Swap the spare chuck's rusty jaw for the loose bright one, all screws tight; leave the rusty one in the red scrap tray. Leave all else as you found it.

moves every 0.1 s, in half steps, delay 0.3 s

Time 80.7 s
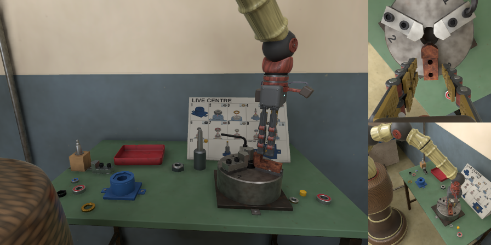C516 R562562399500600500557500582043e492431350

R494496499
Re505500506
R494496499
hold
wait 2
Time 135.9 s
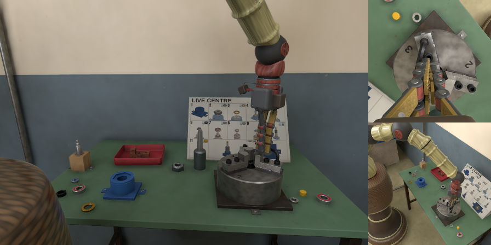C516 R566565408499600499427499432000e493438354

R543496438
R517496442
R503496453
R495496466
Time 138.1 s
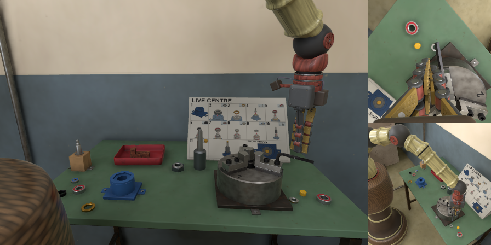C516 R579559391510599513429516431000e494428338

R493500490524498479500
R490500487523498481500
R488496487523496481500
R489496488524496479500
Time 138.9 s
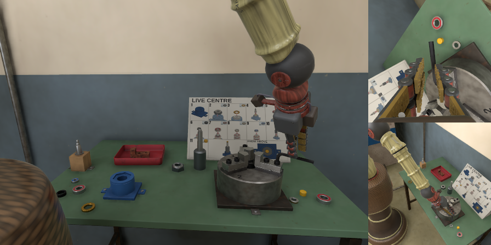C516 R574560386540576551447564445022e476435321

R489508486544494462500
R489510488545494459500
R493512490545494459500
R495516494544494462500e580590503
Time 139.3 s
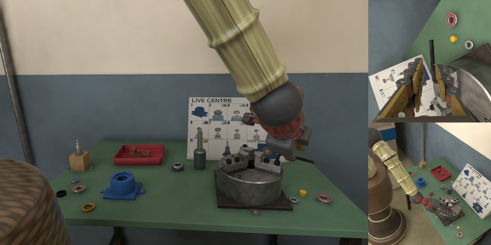C516 R571562383553547571468588465022e469450314

R495520496537496470500
R497522500528498477500e563578511
R494514502516498485500
hold
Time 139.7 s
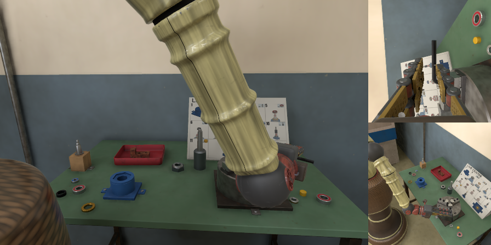C516 R571564382557513581491599490022e481467313

hold
hold
hold
hold
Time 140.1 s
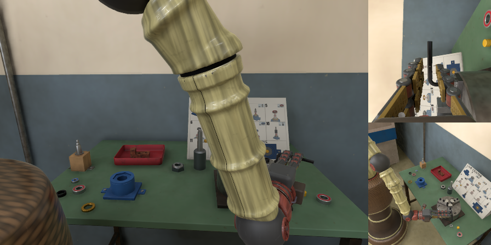C516 R571567382557500582500600499022e485473314

hold
R497498500
hold
hold
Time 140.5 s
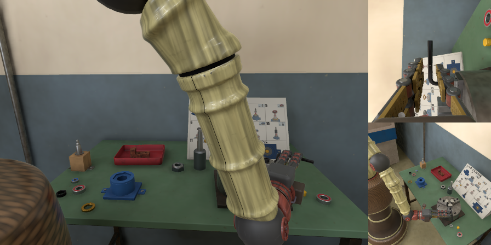C516 R571567382557500582500600500022e486474314

hold
R506494508
R513492520
R514494522
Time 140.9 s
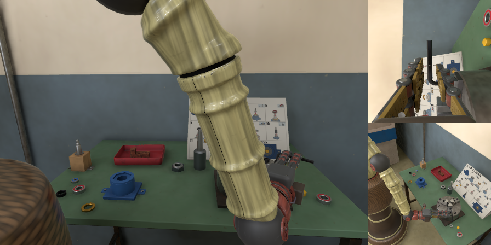C516 R571568382557500582500600500022e486474314

R510496517
R504496509
Re524496509
hold
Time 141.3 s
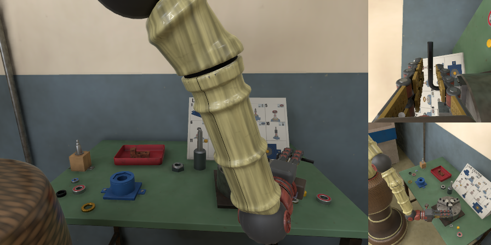C516 R574567387557500582500600500022e487475317

R499494498500500500478
hold
Re512502503
R496496498
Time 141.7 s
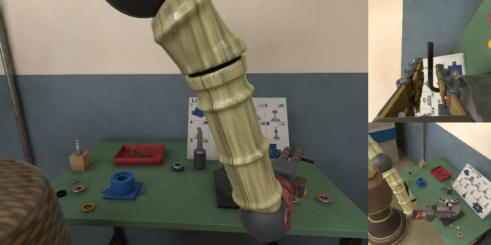C516 R574567387557500582500600499022e488474317

hold
hold
hold
hold
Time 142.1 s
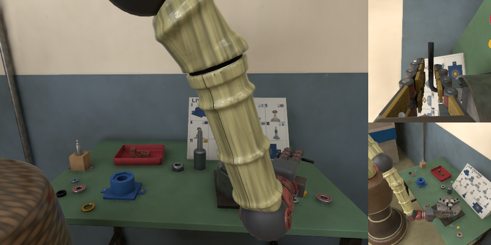C516 R574567387557501582500600499009e489474317

hold
hold
hold
hold
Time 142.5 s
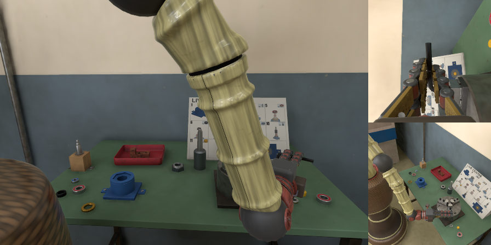C516 R574567387557500582500600499007e489474317

hold
hold
R498494497
hold
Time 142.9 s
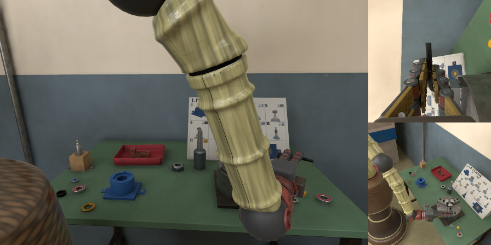C516 R574567387557501582500600499007e489474317

hold
R498492497
R498488497
R498484497
R498482497
R496484498
R497484500
R496478501
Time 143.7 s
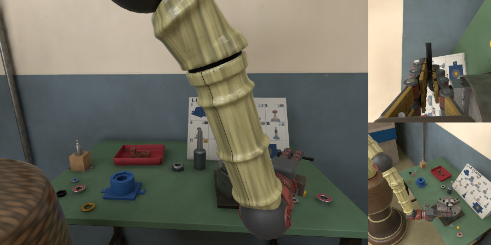C516 R574565387557501582500600499007e488472317

R492468503501496502500
R478462507502490506500
R461464511502482513500
R444476519502470526500
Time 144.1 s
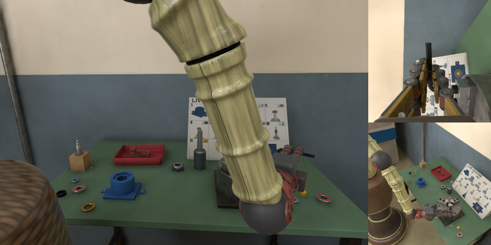C516 R574562387557501582500600499007e487468317

R435486523502460536500
R437494522498456541500
R443496520492456543500
R446496521485458544500
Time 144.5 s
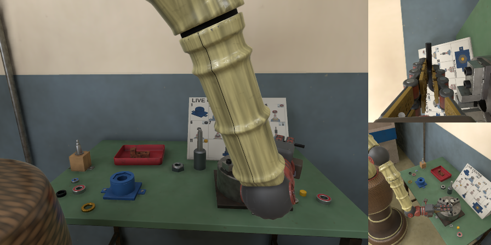C516 R565556391542506590485599500007e486460315

R444494519479460543500
R441494521474462542500
R442494523470464540500
R439496525464468539500
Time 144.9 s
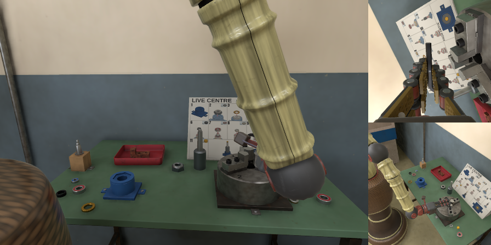C516 R553556395509522597457589484007e490453315

R438496524459470535500
R435494526453474530500
R431494529447478527500
R427496532444484519500
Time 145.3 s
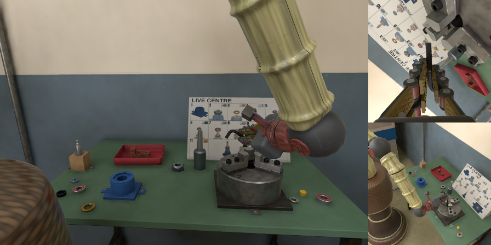C516 R541556400477542588442566453007e492445321

R425500530442488513500
R429506528441492504500
R436514528440496497500
R445526523440502487500
